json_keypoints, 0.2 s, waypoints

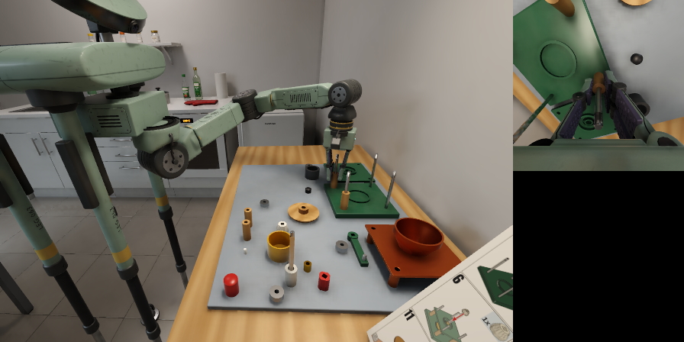R 746 55 80, 0 0 -100, -92 39 -1, 18. Base. Camera 551 -617 429, -7 89 -45, 100 6 -4
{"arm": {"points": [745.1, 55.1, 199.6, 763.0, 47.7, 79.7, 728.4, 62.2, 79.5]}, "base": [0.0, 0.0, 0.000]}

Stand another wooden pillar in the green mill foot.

{"arm": {"points": [745.4, 55.4, 195.0, 769.1, 45.0, 75.2, 722.6, 65.2, 74.9]}, "base": [0.0, -0.2, 0.000]}
